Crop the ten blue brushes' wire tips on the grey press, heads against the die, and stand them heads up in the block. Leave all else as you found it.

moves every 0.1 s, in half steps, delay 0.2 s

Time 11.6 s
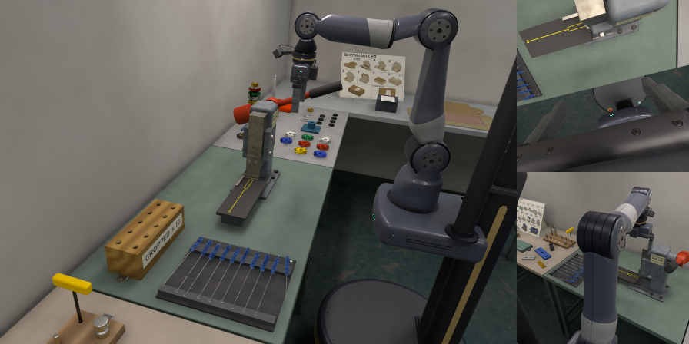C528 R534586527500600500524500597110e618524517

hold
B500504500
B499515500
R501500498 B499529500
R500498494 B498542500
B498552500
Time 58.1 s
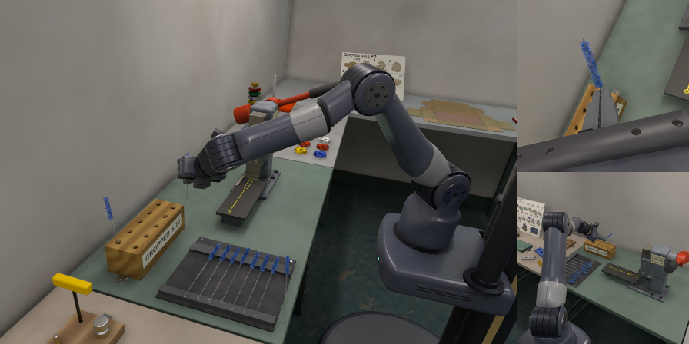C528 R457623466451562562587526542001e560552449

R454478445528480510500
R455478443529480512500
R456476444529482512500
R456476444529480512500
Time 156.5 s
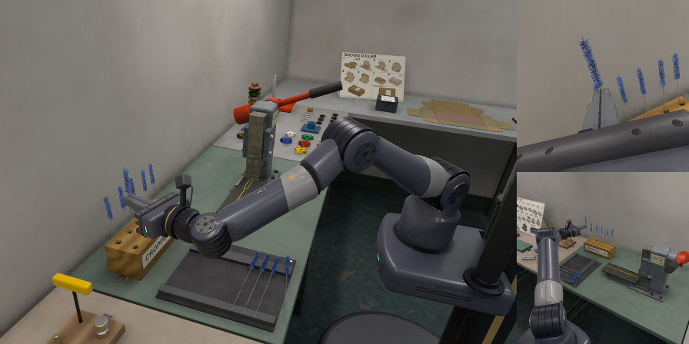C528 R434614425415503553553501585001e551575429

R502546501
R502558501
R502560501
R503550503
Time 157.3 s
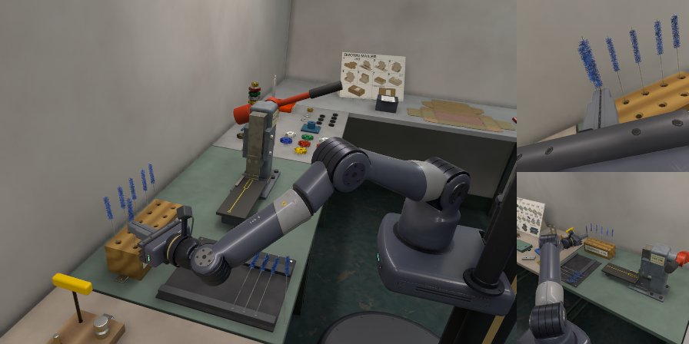C528 R434632425415503553553501585001e547586427

hold
R502498501500500500517
R506496498
R517496493496504499500
R528494489489506497500
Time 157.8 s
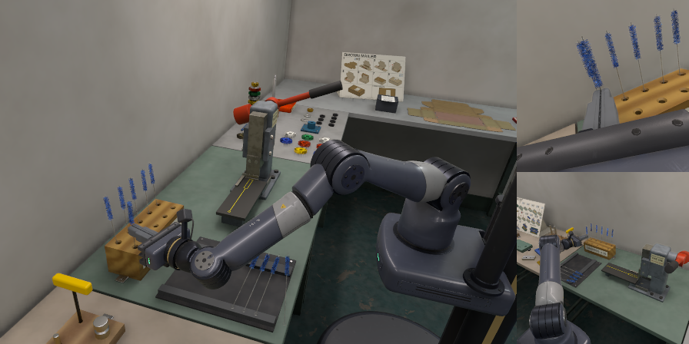C528 R434634425415503553553501585003e547587427

R541496490481512493500
R548502494476516491500
R550508499472518490500
R550510508472520490500
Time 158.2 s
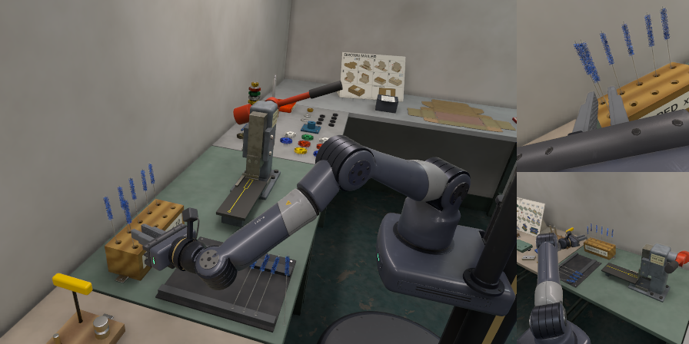C528 R438633423417507556556504583018e550583425

R549512510471520488500
R549512508469520488500
R548512506470520490500
R548512506472520490500
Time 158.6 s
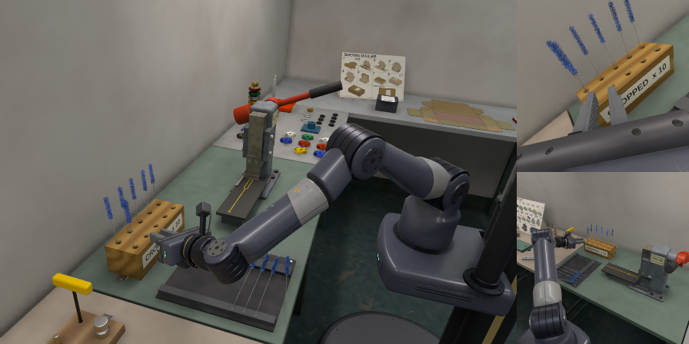C528 R450636424429529564569516570018e554575424

R548512506471520488500
R549512508471520488500
R550512508470520490500
R550512506470520490500
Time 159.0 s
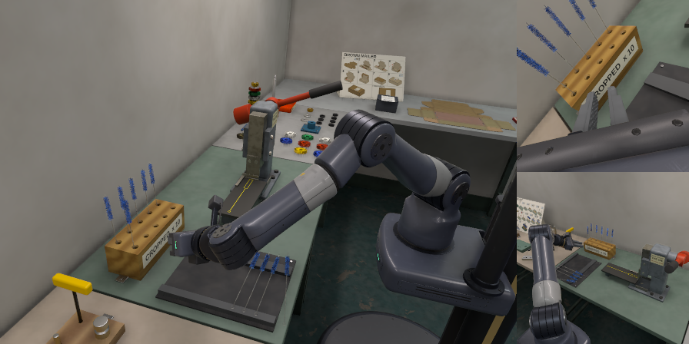C528 R459639425440546565579524557018e557568425

R547510504471520488500
R547510504471520488500
R549512504472520490500
R549510504472518490500
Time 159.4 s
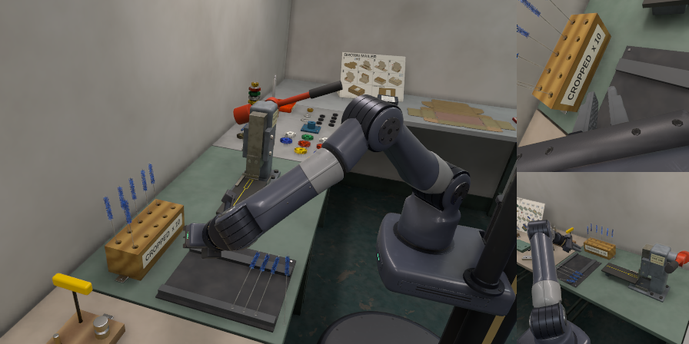C528 R471643426456567559589527536018e560561429

R549510504469518488500
R549510502469520488500
R549510502472520490500
R549508502472520490500
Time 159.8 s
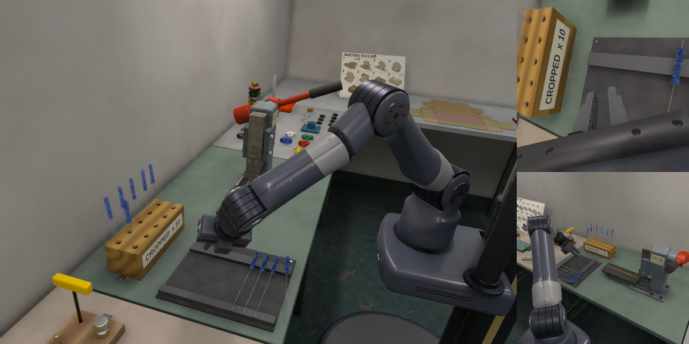C528 R481645427470583548595525517018e563555433

R549508502469520488500
R548510500469518488500
R546508501472518490500
R546510501472520490500
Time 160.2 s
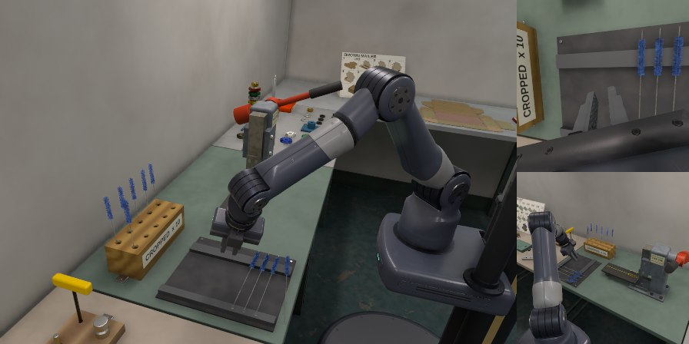C528 R492648427484593531598518497018e567549439

R542518500469520488500
R533524498472518490500
R520526498479514492500
R508522500486508496500
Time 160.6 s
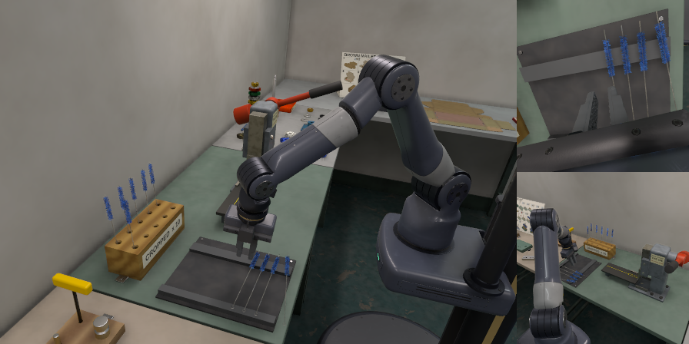C528 R500650427493599514598509481018e569545445

R504512501493504498500
R502502501
hold
hold
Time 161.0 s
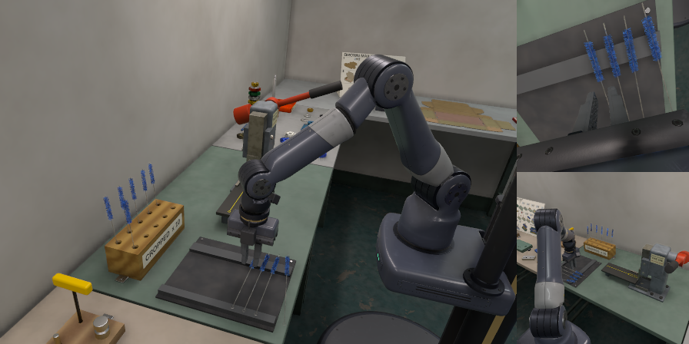C528 R504656426499600500596501472018e567545447

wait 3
R500500500
hold
hold
R502498501
hold
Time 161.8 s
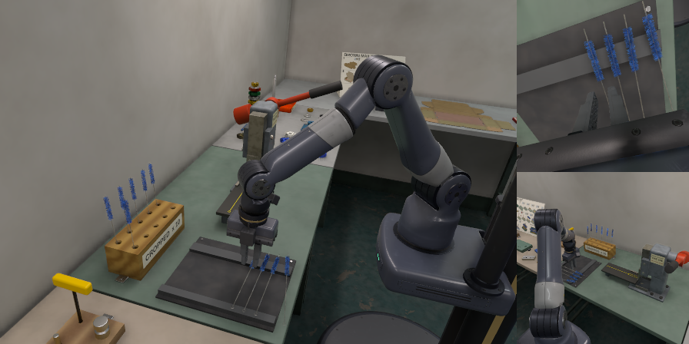C528 R504656426499600500596501472018e567546447

R502506501
R502520501
R502530501
R502530501
R502520501
hold
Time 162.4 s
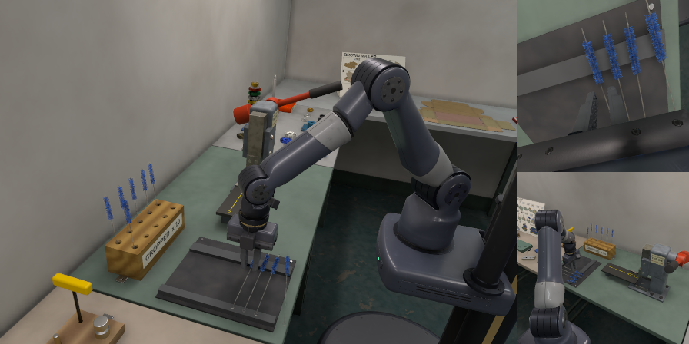C528 R504660426499600500596501472018e565547447

R502500501
hold
hold
R501498502500500500482
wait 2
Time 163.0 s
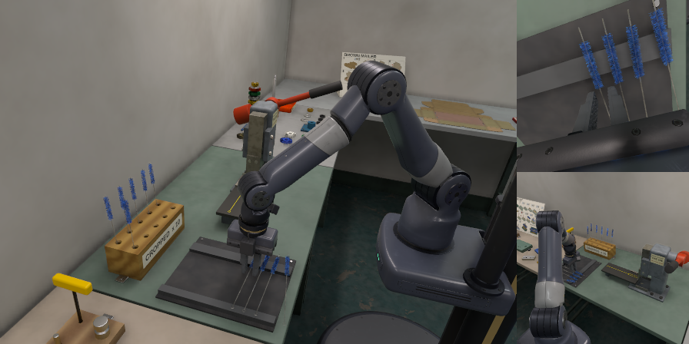C528 R504663426499600500596501472018e564549446

hold
hold
hold
R502482501
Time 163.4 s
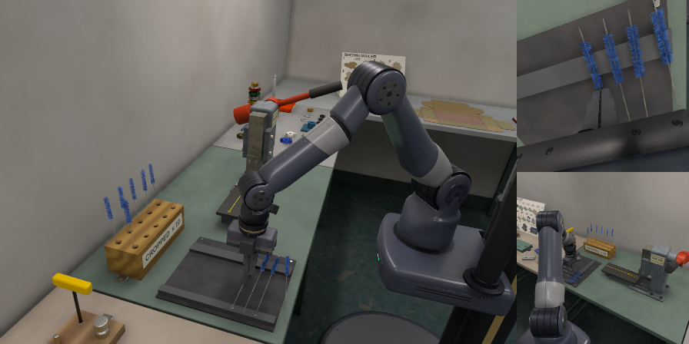C528 R504663426499600500596501472001e564549446

R501462504
R500442513
R498432528
R495448554
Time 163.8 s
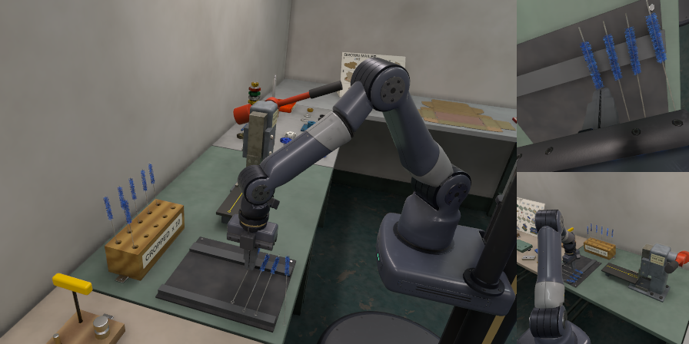C528 R504658427499600500596501472001e566547447

R492474576
R491490593
R489498602
R488502604
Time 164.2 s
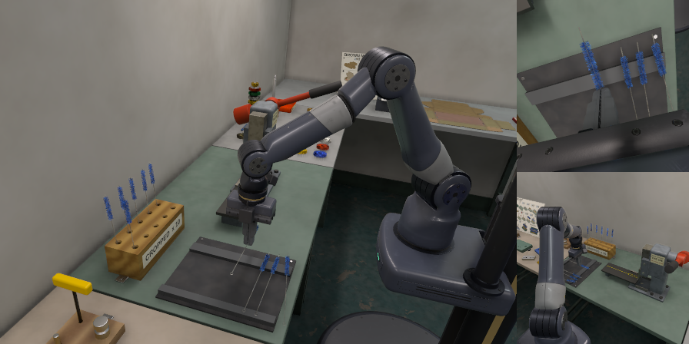C528 R502649440499600500596501472001e570542453

R488504604502500499500
R490502603
R490502605
R490504603
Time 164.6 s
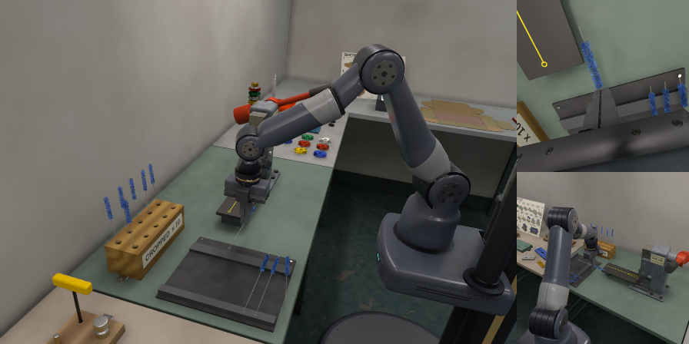C528 R499649462500600500596500472001e568542463

R488504604
R488502604
R489502602
R495506594
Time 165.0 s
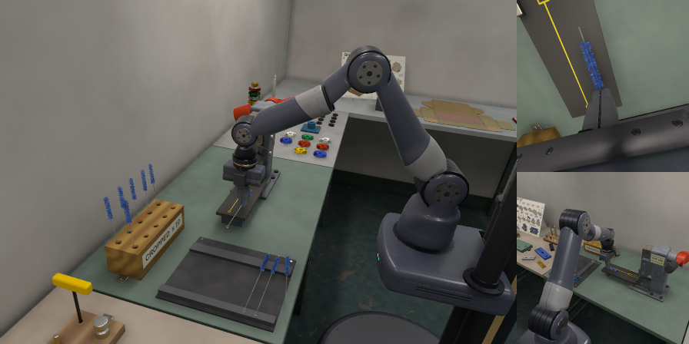C528 R496650482500600500596500472001e566545474

R502512583
R506514561
R508514539
R506508519
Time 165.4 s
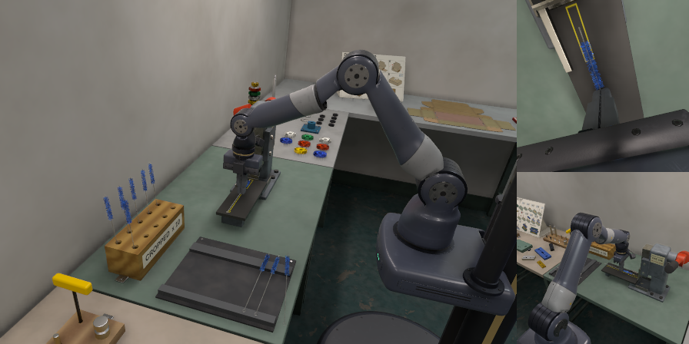C528 R494652503500600500596500472001e564549484

hold
hold
hold
hold
hold
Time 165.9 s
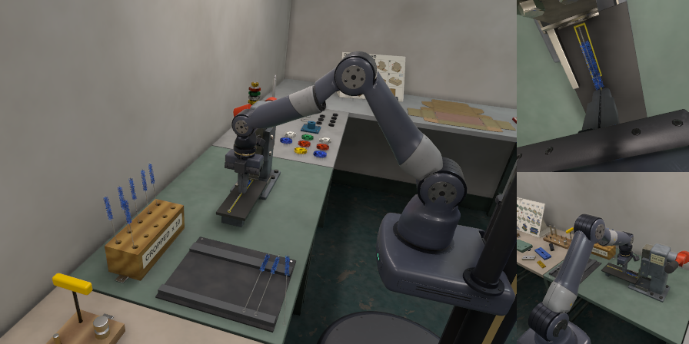C528 R495654508500600501596500472001e563550487

hold
R502498499
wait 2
R502498501
R504500507
R505500511
R505500511
R505498511
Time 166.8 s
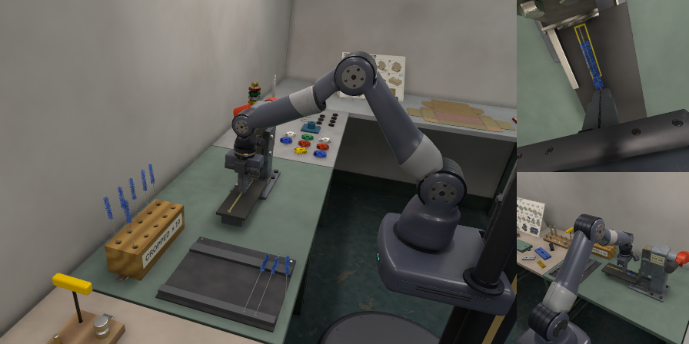C528 R495654509500600501596500472001e563550487

R505498511
R505498511
R505498511
R505498511
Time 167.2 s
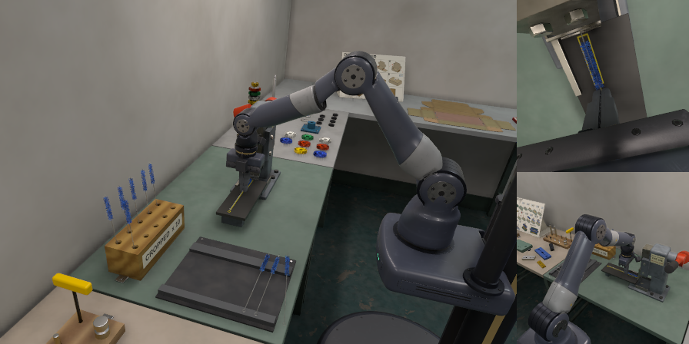C528 R496654511500600501596500472001e563551488

R504498507
R503500503
hold
hold
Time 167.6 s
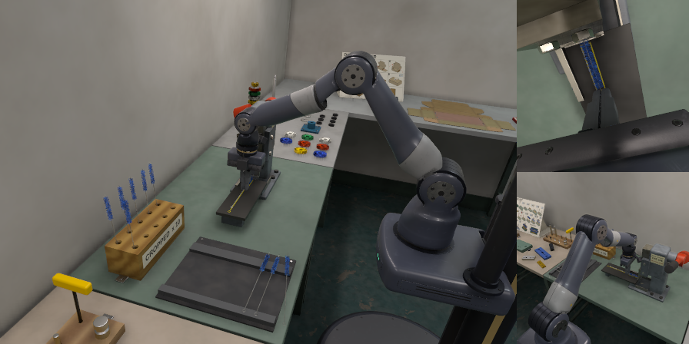C528 R497654513500600501596500472001e564551489

R502498501500500500517
hold
R502496501
R502492499
R504478499
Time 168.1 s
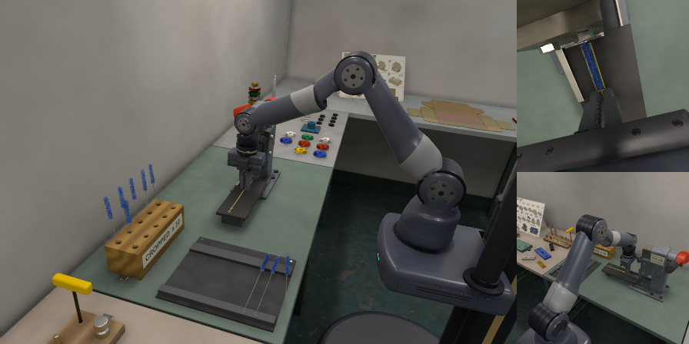C528 R497654514500600501596500472012e564551489

R510462499
R531446493
R555438487
R573432484
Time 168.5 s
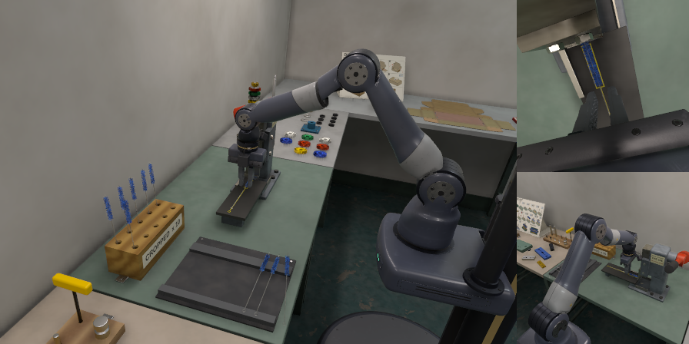C528 R497651513500600501596500472018e566548488

R580430482
R582426488
R580424496
R576424510
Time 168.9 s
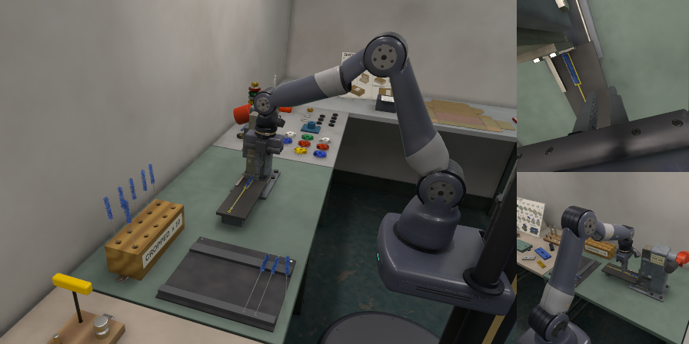C528 R510637511499600501596501472018e581536483

R570422525
R563422541
R555424556
R548426567
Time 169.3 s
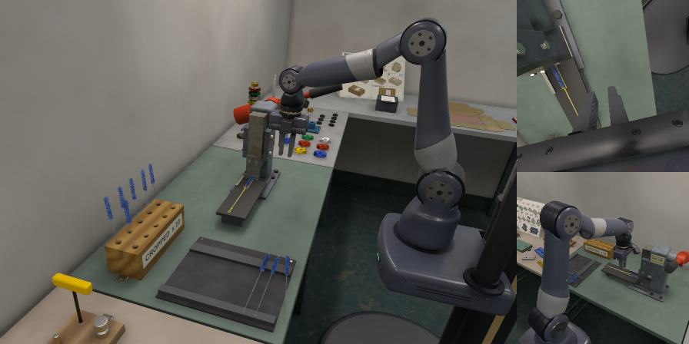C528 R528619512499600501596501472018e599527479

R543430573
R540432576
R538432576
R538432578
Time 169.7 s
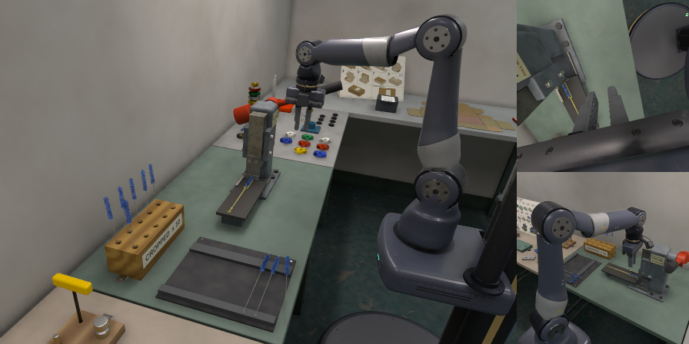C528 R539602526499600500596501472018e607525479

R538434578
R540434576
R539434574
R538440576
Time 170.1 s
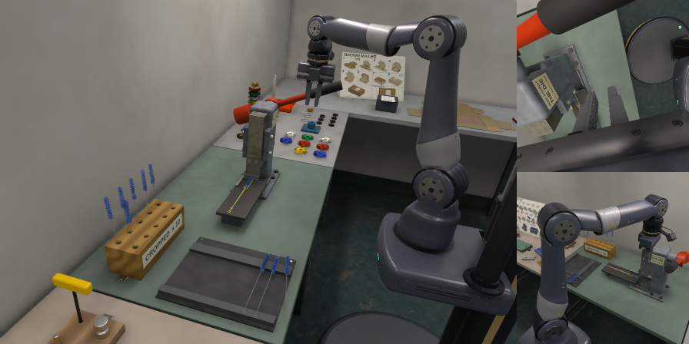C528 R546589541500600500596501472018e607526484

R537454574
R531482555
R527510534
R526538511
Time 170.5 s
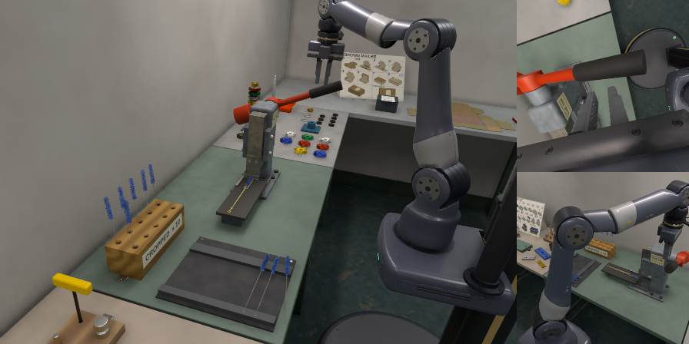C528 R556574560500600500596500472018e605529493

R530560497
R533584492
R529598493
R522598495
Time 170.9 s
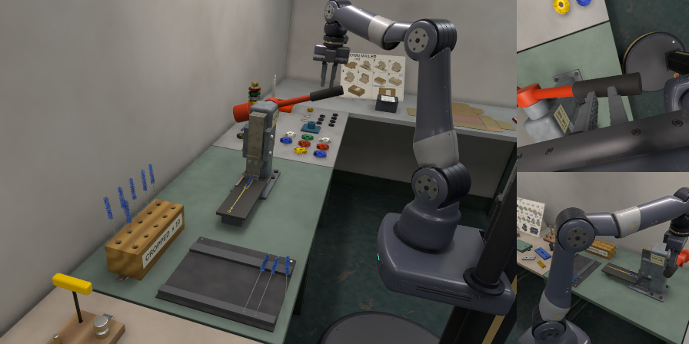C528 R560579564500600500596500472017e608528494

R514592498
R506584500
R501576502
R497574503
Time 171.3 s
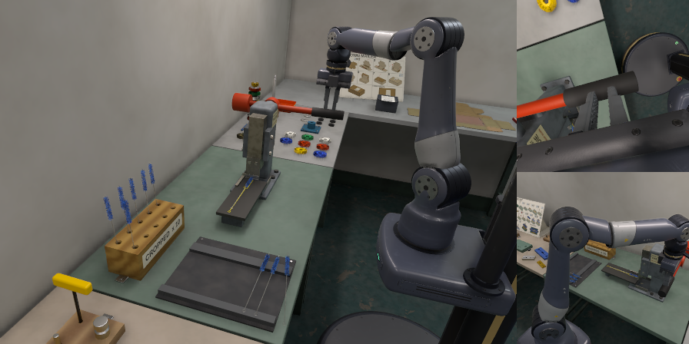C528 R565598562500600501596501472017e610528492

R493580504
R493568504
R495556504
R499528502499500496500
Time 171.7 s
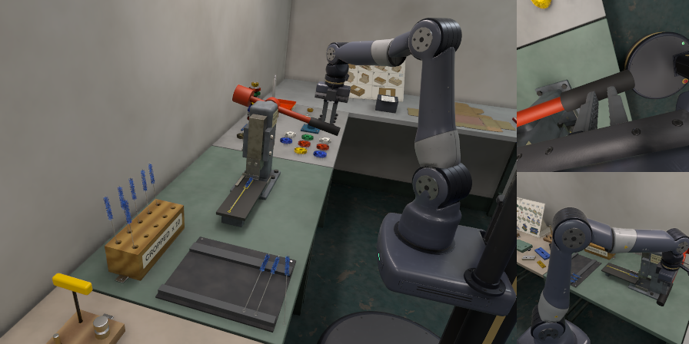C528 R565611563498600501596502472017e608528494

hold
hold
R506494500
R508472500
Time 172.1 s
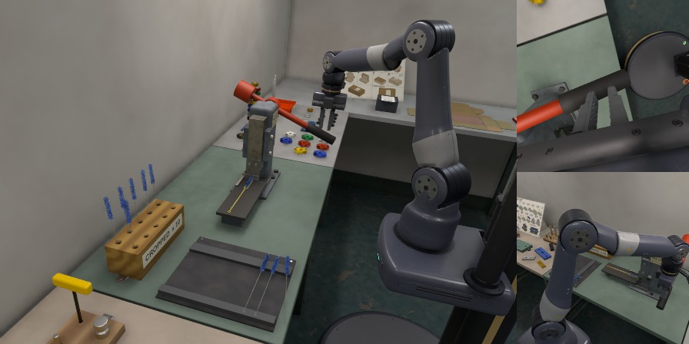C528 R564617563499600500596501472018e607530496

R510438499
R508414500
R499400502
R490400507
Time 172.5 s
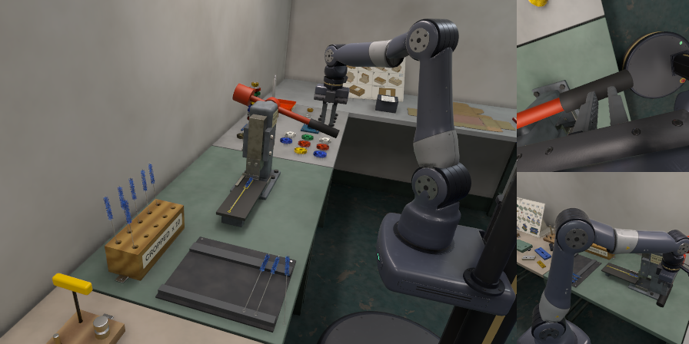C528 R565609563499600500596500472017e609528494

R478402509
R470406511
R469428509
R469450501
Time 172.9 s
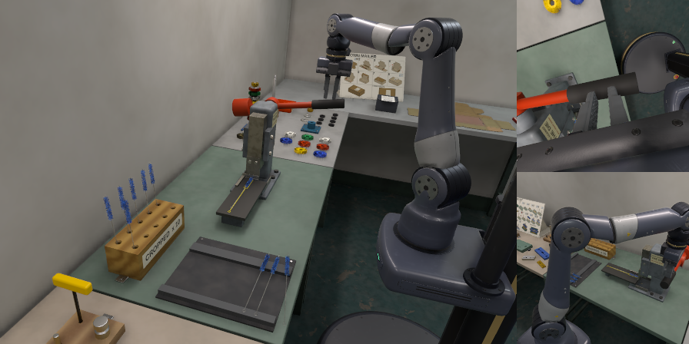C528 R563586563500600500596500472018e609528493

R470478478
R468504449
R466530431
R465554425
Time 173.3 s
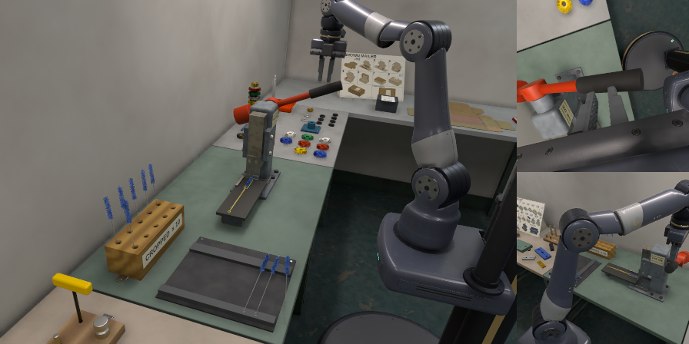C528 R557574562501600500596499472018e605530495

R464564423
R462566424
R463564426
R462566424
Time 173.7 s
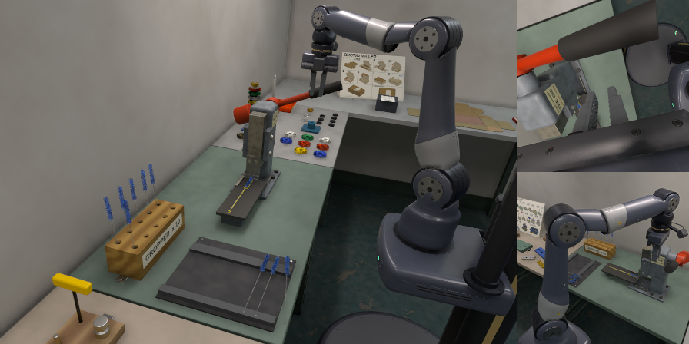C528 R549585546500600501596500472018e607526485

R465566425
R465566425
R461566426
R458566431
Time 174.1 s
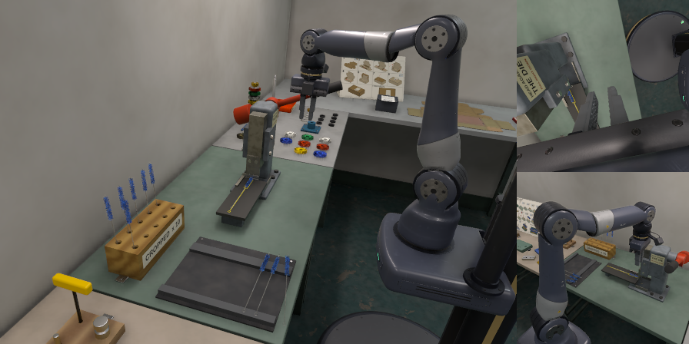C528 R541600530501600501596500472018e607525480

R452570439
R444574448
R435574465
R430574482
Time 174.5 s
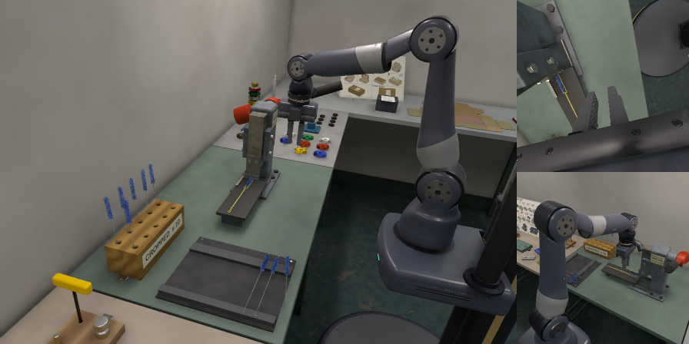C528 R533613516500600501596500472018e601527478

R424572496
R421568507
R419566514
R422566518
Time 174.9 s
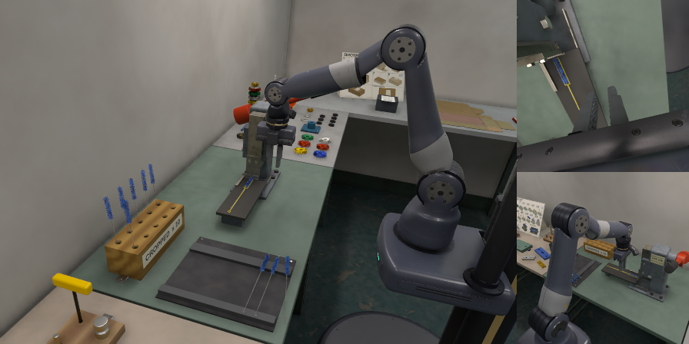C528 R516631509501600500596499472018e585534482

R442562516
R462558512
R483546505
R496534501
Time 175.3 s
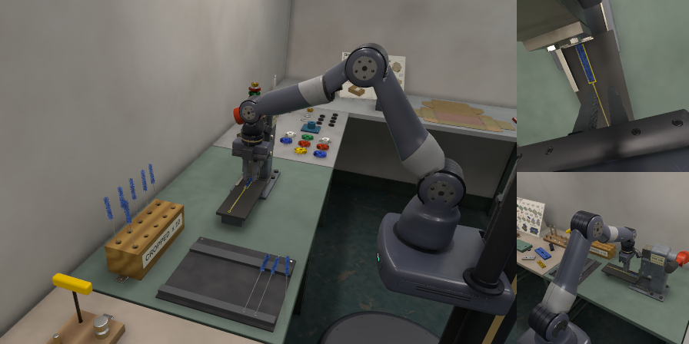C528 R499646512501600500596499472018e568546487

R502516501
hold
hold
R502498499
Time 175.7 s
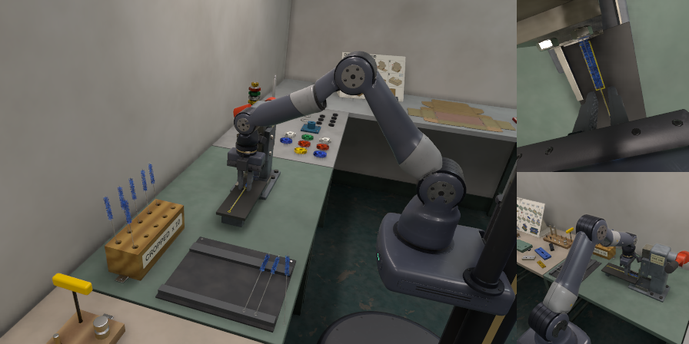C528 R497654513500600500596500472018e564551489

R502498499500500500482
hold
hold
hold
hold
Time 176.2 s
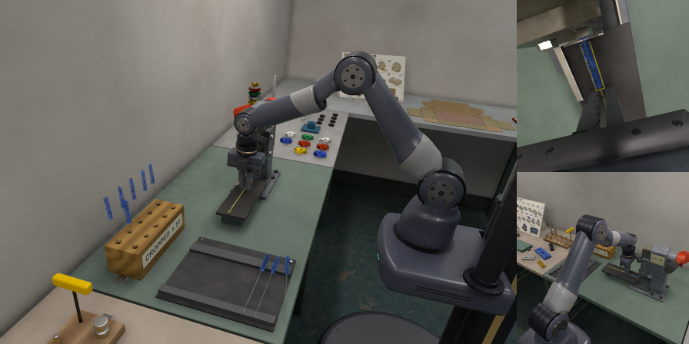C528 R497654513500600500596500472011e564551489

hold
R498494486
R493490471
R488482466505496503500
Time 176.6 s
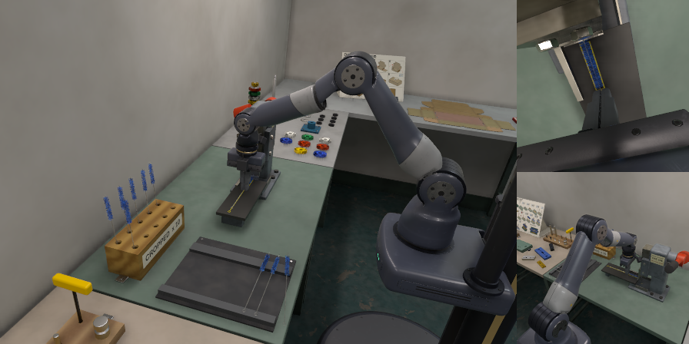C528 R497654513500600500596500472001e564551489

R484476469512492505500
R476464463521486508500
R471456459526482511500
R470452457528482510500
